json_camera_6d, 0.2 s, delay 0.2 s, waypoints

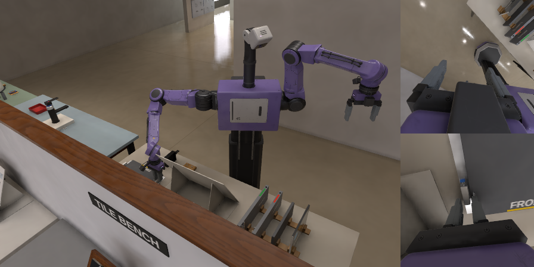R -249 264 1645, 6 83 56, -81 -29 51, 24. L 689 -70 1197, 6 83 56, -99 -1 13, 94. Base. Camera 1157, -6 -83 -56
{"right": {"position": [-0.249, 0.264, 1.645], "rotation": [-0.581, 0.484, -0.654, -0.812, -0.286, 0.509], "gripper": 0.024}, "left": {"position": [0.689, -0.070, 1.197], "rotation": [-0.118, 0.564, -0.817, -0.991, -0.013, 0.134], "gripper": 0.094}, "base": [0.000, 0.000, 0.000]}

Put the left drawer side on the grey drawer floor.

{"right": {"position": [-0.272, 0.230, 1.609], "rotation": [-0.580, 0.488, -0.653, -0.812, -0.284, 0.509], "gripper": 0.024}, "left": {"position": [0.688, -0.070, 1.197], "rotation": [-0.118, 0.564, -0.818, -0.991, -0.013, 0.134], "gripper": 0.094}, "base": [0.000, 0.000, 0.001]}
